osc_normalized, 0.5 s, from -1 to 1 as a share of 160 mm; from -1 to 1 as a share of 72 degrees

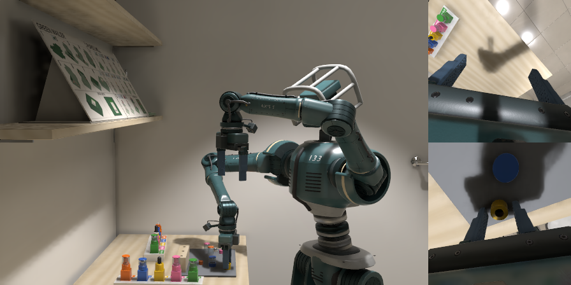R 291 -238 890, 0 -1 -100, -65 -76 1, 43. L 488 129 1289, 0 0 -100, 0 100 0, 110. Base. Camera 1217 1366 1485, -48 -88 -7, -88 48 0

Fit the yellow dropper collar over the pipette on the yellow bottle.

[0.001, 0.001, -0.018, 0.000, 0.001, 0.004, 1.00, 0.000, 0.000, 0.000, 0.000, 0.000, 0.000, -1.00, 0.000, 0.000, 0.000]
